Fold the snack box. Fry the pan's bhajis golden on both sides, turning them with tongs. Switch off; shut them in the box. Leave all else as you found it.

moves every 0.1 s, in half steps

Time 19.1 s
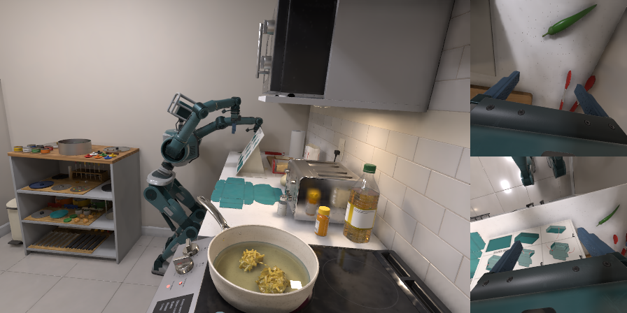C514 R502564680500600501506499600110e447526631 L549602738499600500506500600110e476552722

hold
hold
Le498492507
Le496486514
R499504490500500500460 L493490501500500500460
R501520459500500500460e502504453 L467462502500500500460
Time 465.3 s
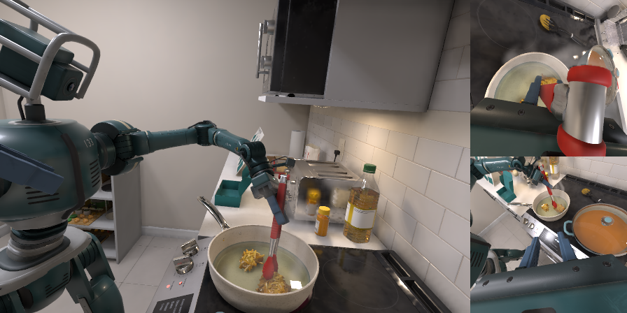C514 R450529313554561558573500432036e355528265 L537580389538572442455459421028e474538484

hold
L500492500
L499484498
L494470490507500496504
L489462481513500491500
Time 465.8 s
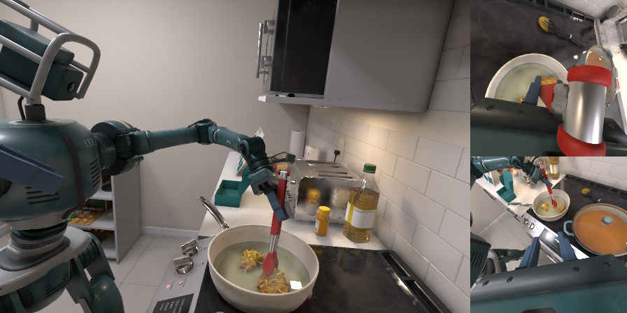C514 R450529313554561558573500432036e355528265 L536576388539573444454463419029e474537483

L485456476516500491500
L486460478515500492500
L492474485509500495500
L498490494
hold
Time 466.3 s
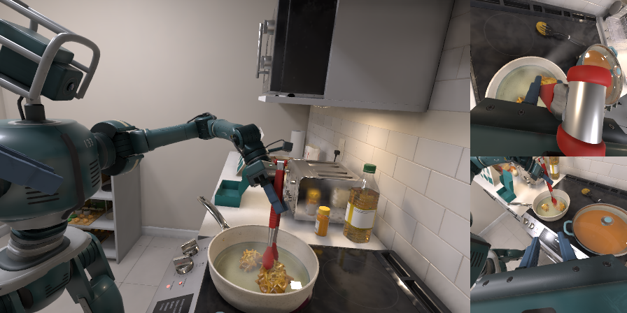C514 R450529313554561558573500432036e355528265 L534569384543576451452473416029e475531478

hold
hold
hold
L499500498
hold
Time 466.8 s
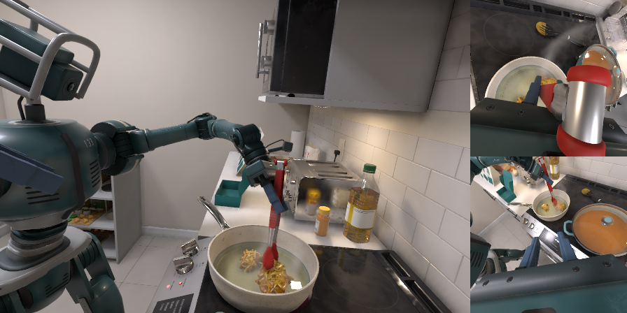C514 R450529313554561558573500432036e355528265 L534569384543575451453472416029e475531478

hold
hold
L491486484515500492500
L482476468527500485500
L476470454534500481500
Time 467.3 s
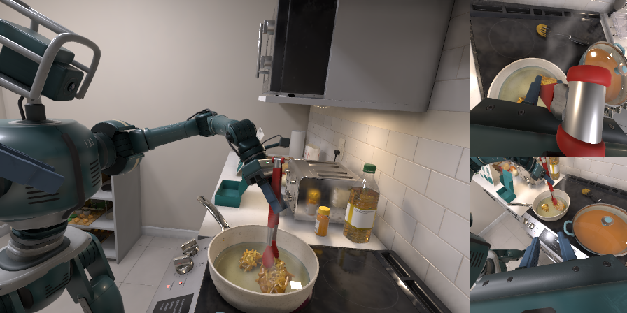C514 R450529313554561558573500432036e355528265 L531566380548578460451486414029e476527473

L476478457534498481500
L477480459534498481500e501450425
L480484459534498481500
L479486457532500482500
L479492457532500482500
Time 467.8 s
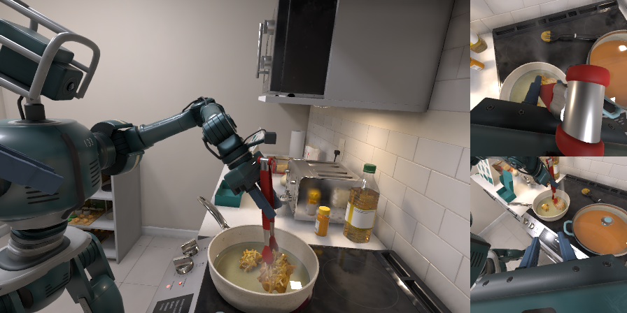C514 R450529313554561558573500432036e355528265 L526562369562577485452522415029e477515453

L479496460534498481500
L480498462534498481500
L480500462534500481500
L483504462534500481504
L482510465534498481500
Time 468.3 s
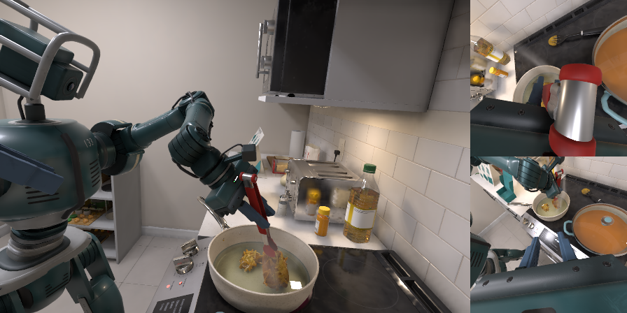C514 R450529313554561558573500432036e355528265 L521563359574566508460554426019e473511430

L484514466532498482504
L488522471534500481500
L492528473534500481504
L496536477534500481500
L497540481531498484504
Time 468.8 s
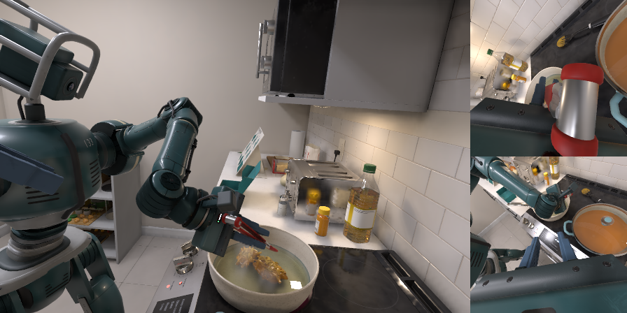C514 R450529313554561558573500432036e355528265 L519570351584547526472580447013e466516409

L499528490519500489500
hold
hold
hold
L501482513485498508500
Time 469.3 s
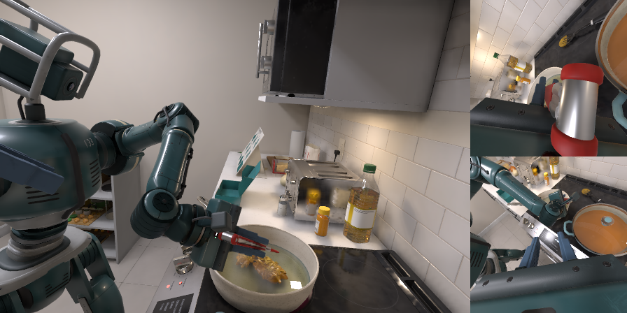C514 R450529313554561558573500432036e355528265 L518572351585543529474583451013e465520404

L501466528472498514500
L503456540465498518500e521450582
R500500503 L503460543466498519500
L503462543466498519500
L504466544466500516500
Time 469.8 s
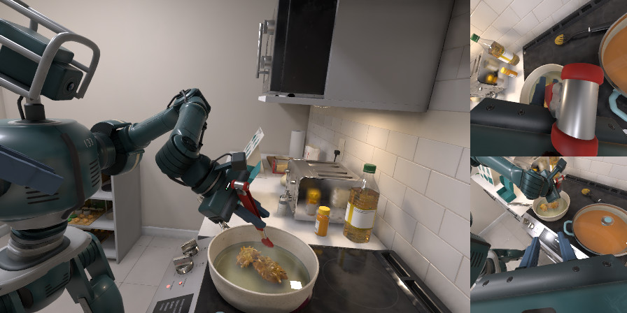C514 R450529313554561558573500432036e355528265 L519562361576563513464559428013e470510424

L507470547466498516500
L507472550465498518500
L507476550466498519500
L508478552468498518500
L508482552466498516500
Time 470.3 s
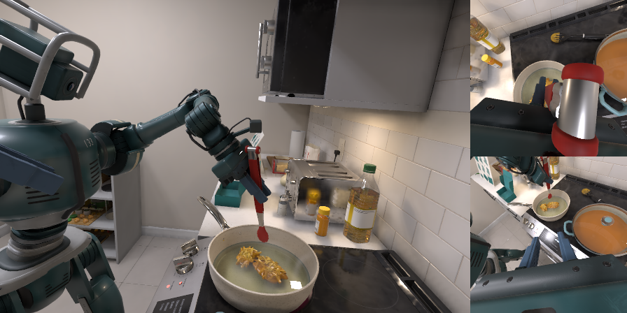C514 R450529313554561558573500432036e355528265 L521555374565575492458528414013e474509450

L508486549466500516500
L506492532479500510500
L502498511
hold
hold
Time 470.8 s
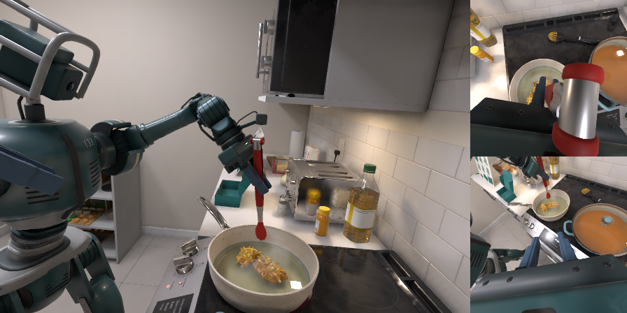C514 R450529313554561558573500432036e355528265 L522554379561577483457514411013e473513463

hold
hold
hold
L501500502
hold
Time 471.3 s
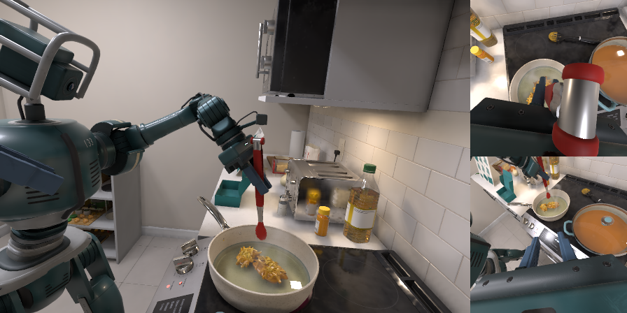C514 R450529313554561558573500432036e355528265 L522554380561577483457514411013e474513463

hold
hold
hold
L489508491508510493490
L477518480515520487500
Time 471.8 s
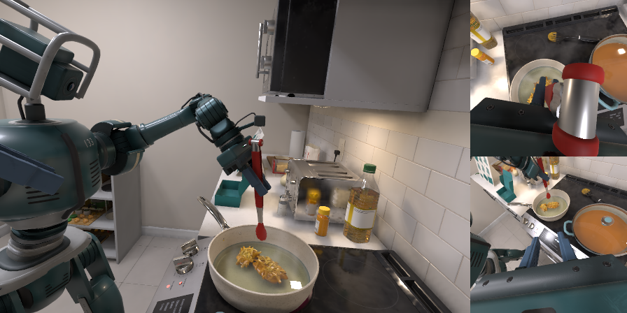C514 R450529313554561558573500432036e355528265 L521556379562576483454519413013e474513463

L472522474520526483500
L472524477520526483500
L473526481520526483500e498492486
L471528483520526483515
L471526483518526484500
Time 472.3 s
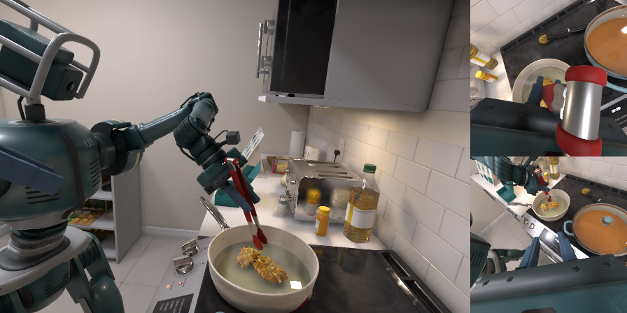C514 R450529313554561558573500432036e355528265 L513562373570569480440541432028e474511459

L471530485518526484513
L471532488520524483500
L471532491520524483500
L471532491520526483500
L475536493518524484500
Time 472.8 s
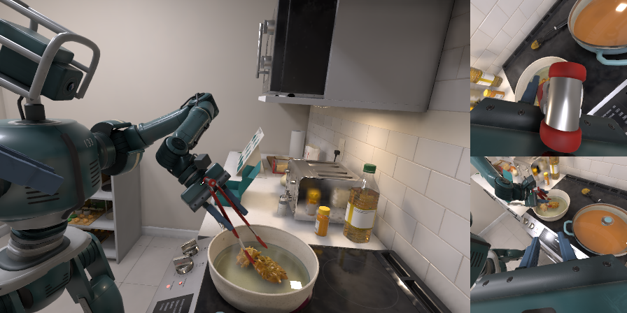C514 R450529313554561558573500432036e355528265 L506571370574562474434561456036e474512455

L485540498512514489500
L494542500505506496503e507512486
L500542500
L500540500
L500532500500498500497
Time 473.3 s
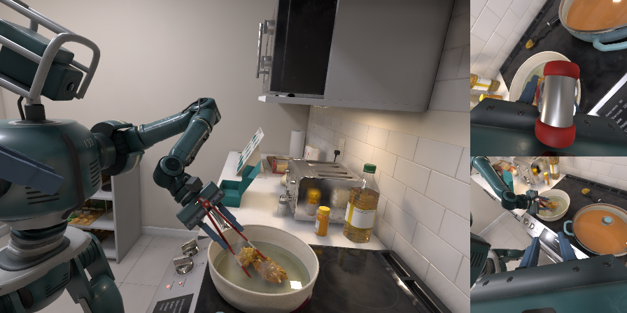C514 R450529313554561558573500432036e355528265 L505582370575560473434564461040e477516452

L501522502
L511512506500500500500
L520508514
L526504517
L526502517498500501500
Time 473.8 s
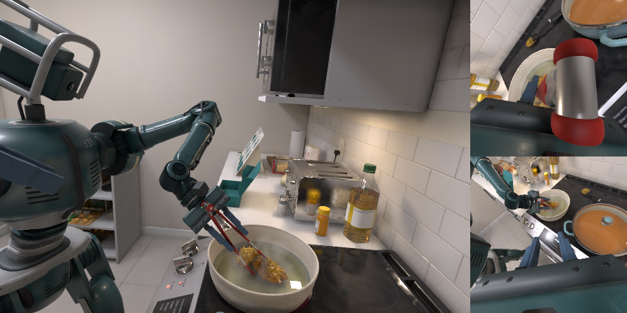C514 R450529313554561558573500432036e355528265 L508584372575560473434564460038e478518454

L527494516495500510500
L529488517489500518500e491496545
L530484516487500522500e490496549
L529486517487500522500e490502549
L529486517486500523500
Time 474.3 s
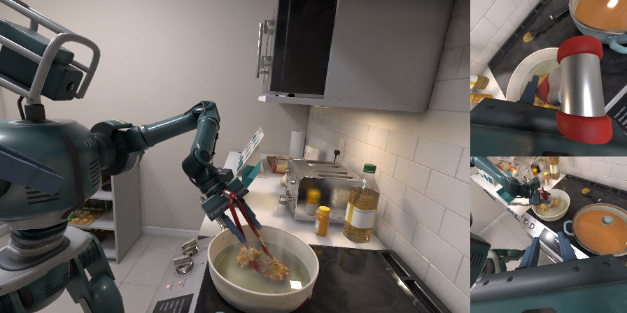C514 R450529313554561558573500432036e355528265 L516581377564569467425548455038e476519465

L529488517486500523500
L529490517487500522500
L527494516487500519500
L518498511491500514500
L507500505
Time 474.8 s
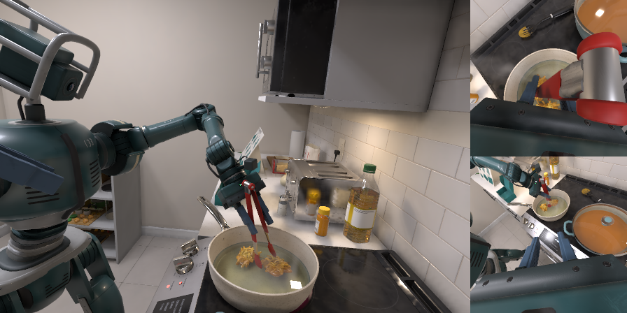C514 R450529313554561558573500432036e355528265 L522579380552575459418530451038e474521473

hold
L500500500502500499490
L500500500500500500490
L500500500500500500490
L500502500500500500490
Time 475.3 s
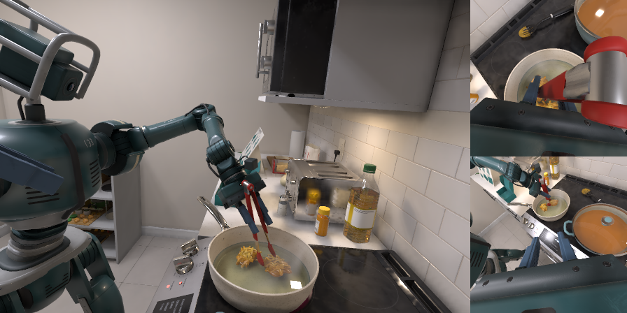C514 R450529313554561558573500432036e355528265 L522579380553575460419531451030e474521474

L500502500500500500490
hold
hold
hold
L500500500498500501510
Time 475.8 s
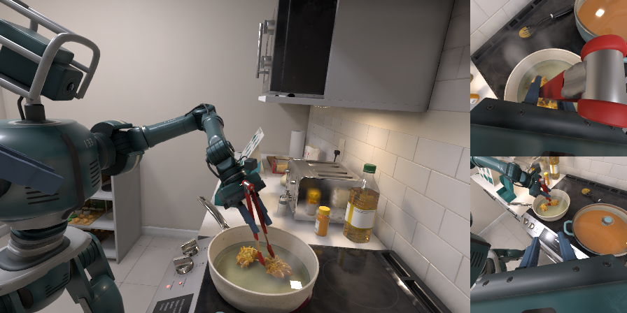C514 R450529313554561558573500432036e355528265 L522579380553574460419531451029e474521474

L500500500498500501506
hold
L500500500
L500494500
L499470498
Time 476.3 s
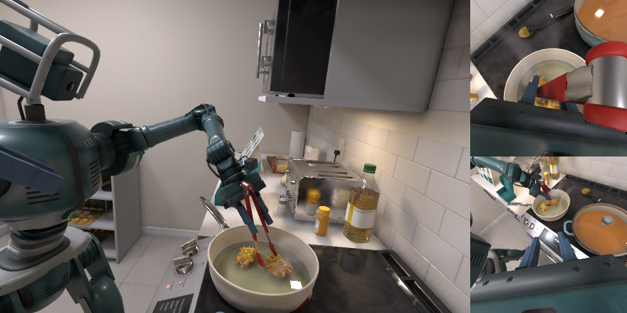C514 R450529313554561558573500432036e355528265 L522579380553575459419531451036e474522474

L497448497502500499494e490472498
L484458485503500492500
L469484471505500485494
L464502465505500482500
L464504465505500482494
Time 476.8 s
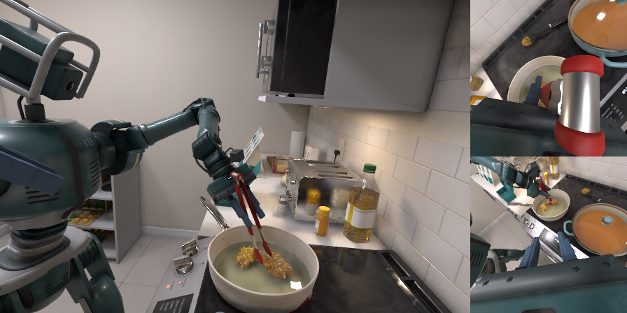C514 R450529313554561558573500432036e355528265 L516573375560570462422541452023e473516469

L463506464505500482500
L463506464505500482494
L464508465505500482500e504486444
L467508468505500482494
L479504479504500489500
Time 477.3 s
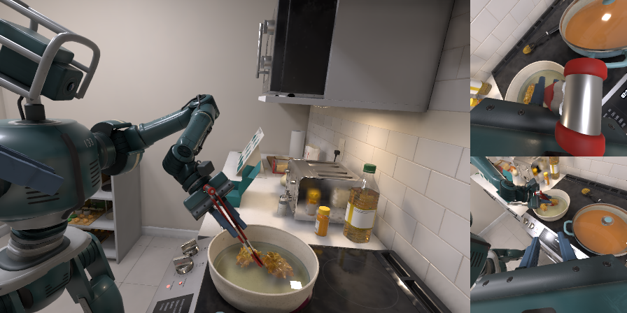C514 R450529313554561558573500432036e355528265 L507574366571561465430555455015e475513456

L491500492502500496494
hold
hold
L512512511503500500512
L523524520506498500519
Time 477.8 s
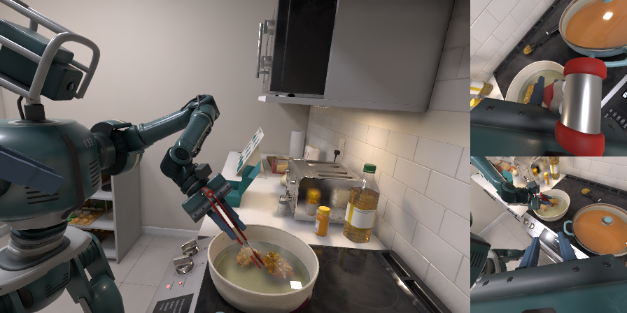C514 R449529313554561558573500432036e355528265 L508576367572561466431556455025e475513455

L528528526507498502500
L525526526506500500500
L525526526507500499500
L524526524507498499500
L511520512
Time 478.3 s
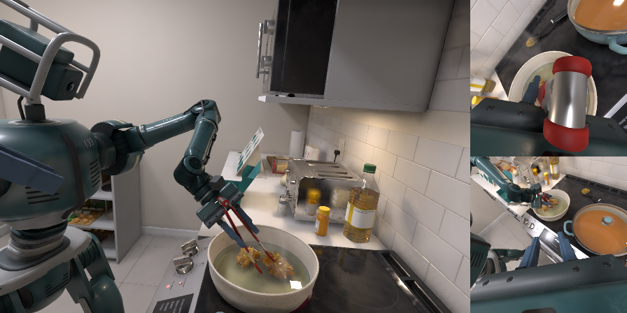C514 R450529313554561558573500432036e355528265 L515583373572563471431559458033e477517458

L494514500501500502500e501498492
L488514495
L489510494
L496506498
L505500503
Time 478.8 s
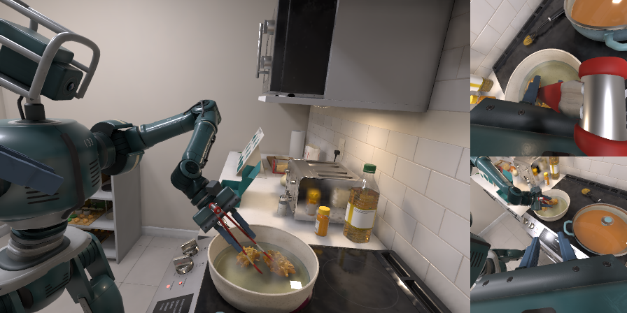C514 R450529313554561558573500432036e355528265 L512585372571564471431559458033e477517456

L518500511
L527500516
L533500519
L530500519500500500490
L518502511502500499490
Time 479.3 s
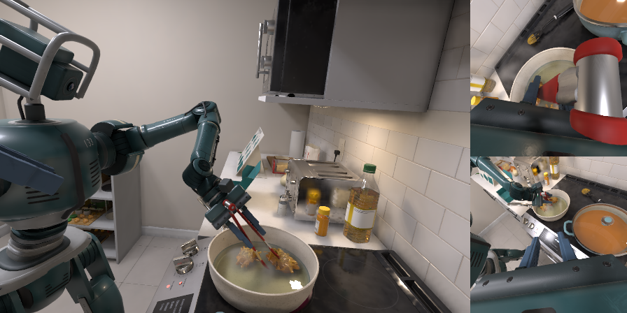C514 R450529313554561558573500432036e355528265 L519585376571564471431558458027e477519461

L504502502502500499490
hold
L499500498
L500500500500500500497
hold
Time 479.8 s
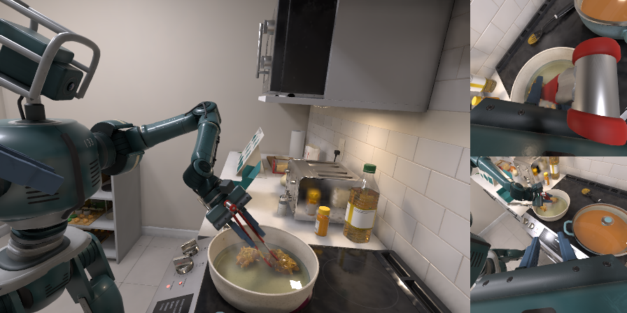C514 R450529313554561558573500432036e355528265 L519585376572563471431559458024e477519461

hold
hold
hold
hold
hold
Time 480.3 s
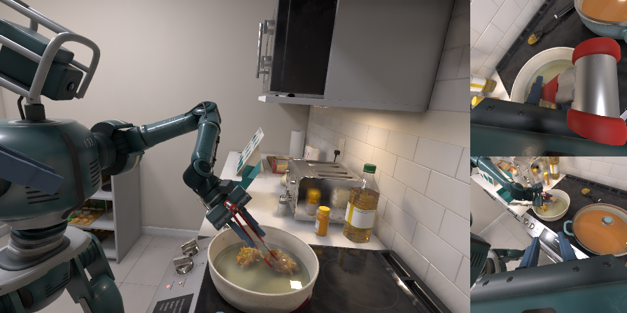C514 R450529313554561558573500432036e355528265 L519585376572563471431559458024e477519461

L499500498
hold
hold
hold
L502486511490504506494
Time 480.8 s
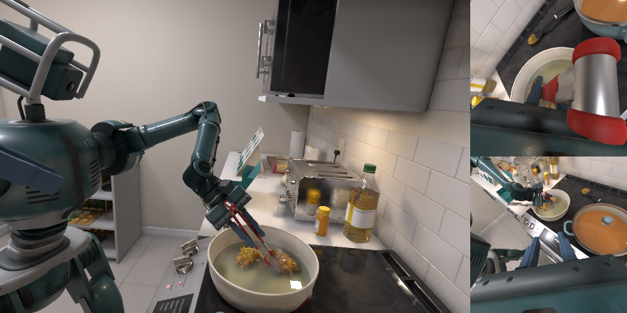C514 R450529313554561558573500432036e355528265 L519585376571564471431559458024e477519460

L507472523481506511500
L519458528476504521500e477494568
L530454522477498528494
L537454515480494531500
L536460514480490531494
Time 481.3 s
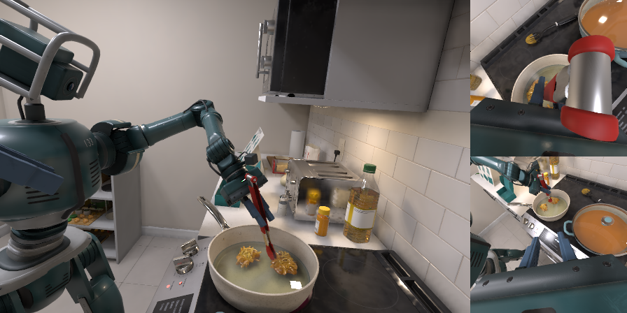C514 R450529313554561558573500432036e355528265 L526575382557571458421532448014e472518474

L535460512478488530500
L529466509478488530495
L527472506478488530500
L525476505477488528500
L522480504474488528500
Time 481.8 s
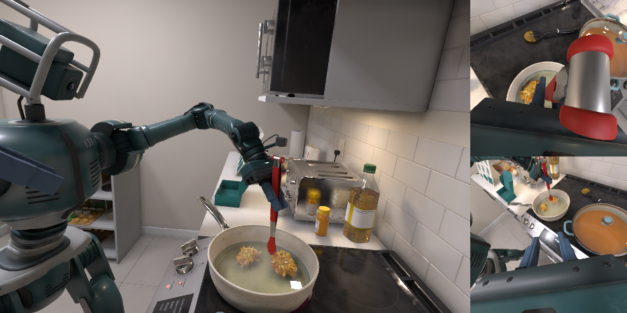C514 R450529313554561558573500432036e355528265 L533567383542574448423499436013e472521477

L519486507474488528500
L518492508476488527500
L517496507476488527500
L515504505474488525500
L512512508473488527500
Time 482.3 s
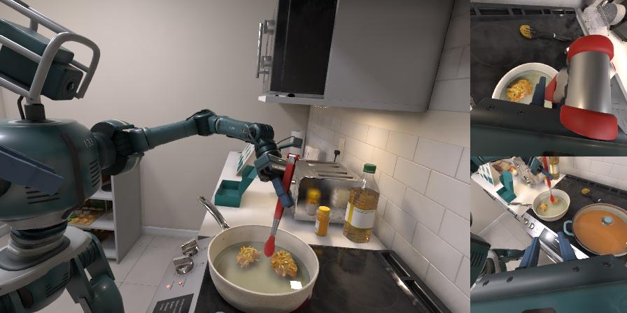C514 R450529313554561558573500432036e355528265 L538566385531570435435465432013e474527479

L511518512473488527500
L510520515471488525500
L510522518472488522500
L510526521472488522500
L511532525470488524500
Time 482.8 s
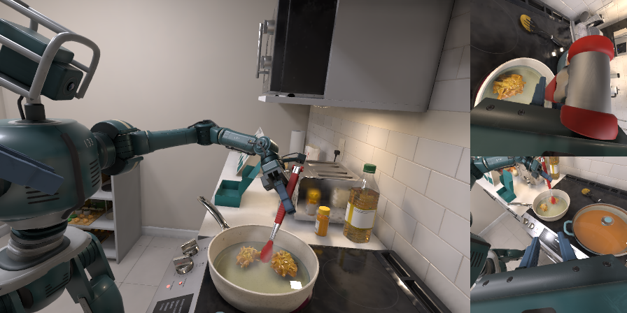C514 R450529313554561558573500432036e355528265 L540572389524557421454436439013e473538485

L511538530470488524500
L511544530470490521500
L511548530469492519500
L510554526467494521500
L511554522469498519500
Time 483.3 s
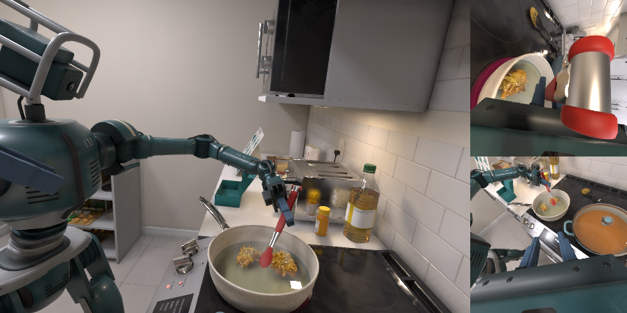C514 R450529313554561558573500432036e355528265 L543585397521537410473413458013e471553490

L512538516479500513500
L509518513
L506504510
L506506510
hold
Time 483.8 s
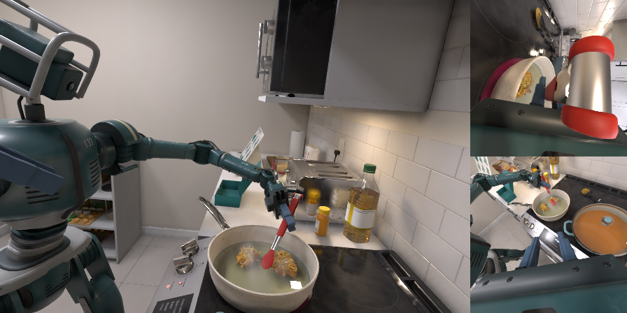C514 R450529313554561558573500432036e355528265 L545589400520532407476410463013e471559489

hold
hold
L500490503506500498519
L501484504510500494500
L501478504512500492500e500472506
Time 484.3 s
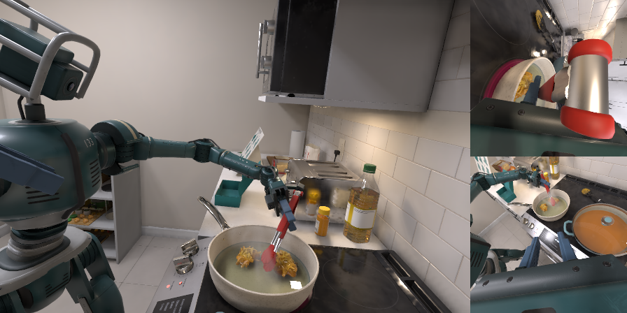C514 R450529313554561558573500432036e355528265 L546587401521536409473413459033e470557489

L501476502512500492500e503466503
L504460505518500490500e501458504
L502444506521500487500
R500498500500502500500 L502432506524500485500
L500436503524498485494
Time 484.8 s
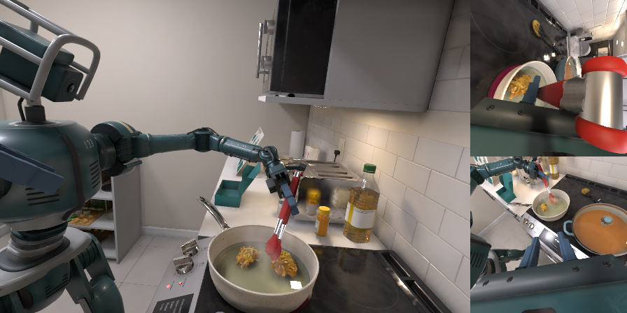C514 R450529313555561557572500431036e355529265 L546575402526549417464425445033e470546490

L488446492527496485500
L473458481529494485494
L465464475531492484500
L462470475532490482494
L462472472534490484500
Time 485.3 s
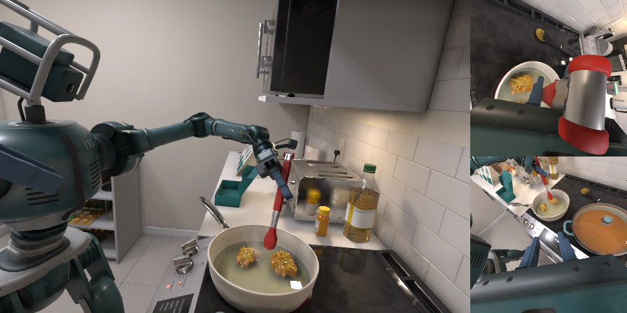C514 R450529313555561557572500431036e355529265 L539565397540565435459449424020e468531490

L462474469532490485494
L464476468531490484500
L465480469531490484494
L464480468531490484500
L467484468529492485495
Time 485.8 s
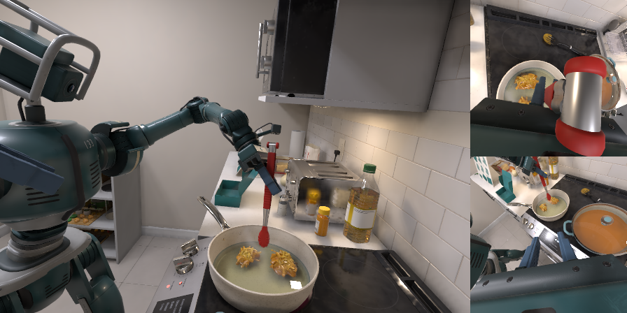C514 R450529313555561557572500431036e355529265 L530559389555573459461480410013e468516481

L479490479519494491500
L492496494507498496496
L500500503500500500504
hold
hold
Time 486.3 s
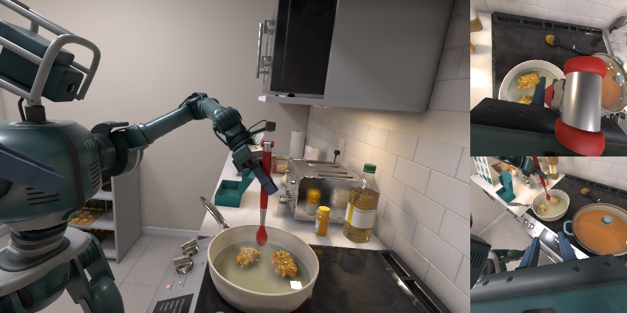C514 R450529313555561557572500431036e355529265 L528558387557574464462486409013e468512476

hold
hold
L487508488514498495490
L472518474532496491500
L464524465539494490500e504452414
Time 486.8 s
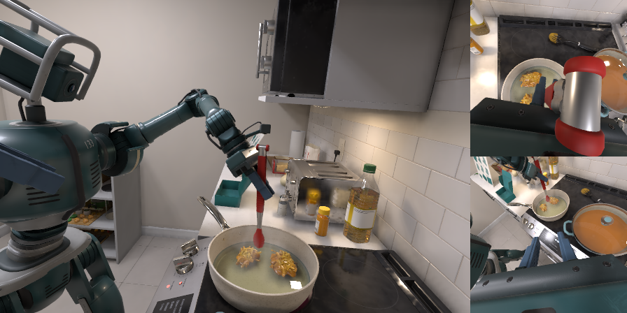C514 R450529313555561557572500431036e355529265 L524561384561576476463501407013e468509470

L465526467539494490515
L468530470538494488500
L469536471538494488514
L469538471538494488500
L472540474536494490500
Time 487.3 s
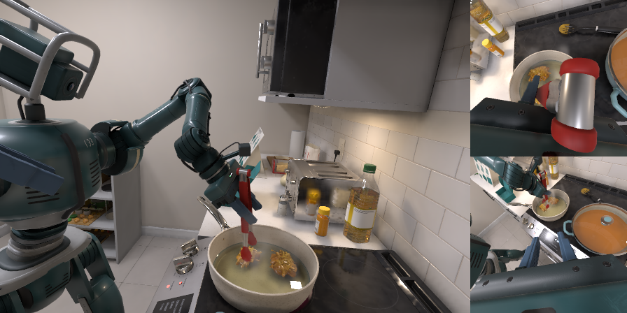C514 R450529313555561557572500431036e355528265 L516570376569572506470536412036e469501445

L480550486527496492500
L489556499517496495500
L498544510509498498500
L503526513
L503514516
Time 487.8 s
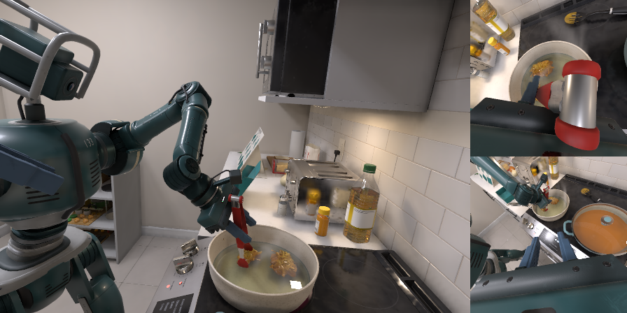C514 R450529313555561557572500431036e355528265 L514580377572568515473547416036e470505434

L503508516
L504506510e509512513
L503506503501500502490e514518509
L499510498501500502490
R500500500 L499510496500500500490
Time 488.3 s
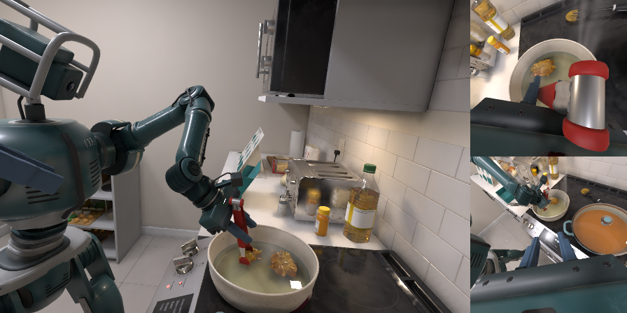C514 R450529313555561557572500431036e355528265 L515582378571568515473547416031e472508436

L497506497500500500490
hold
hold
hold
L500504500
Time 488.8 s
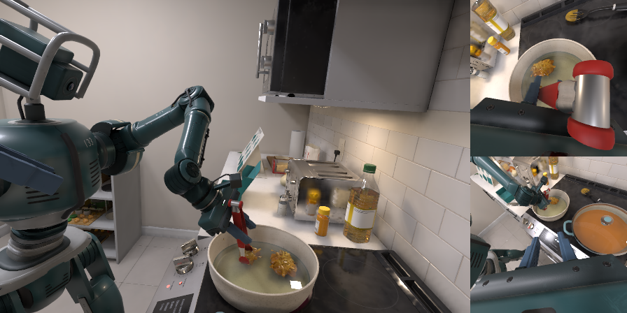C514 R450529313555561557572500431036e355528265 L515582378572568516473548416030e472508435

hold
hold
hold
hold
hold
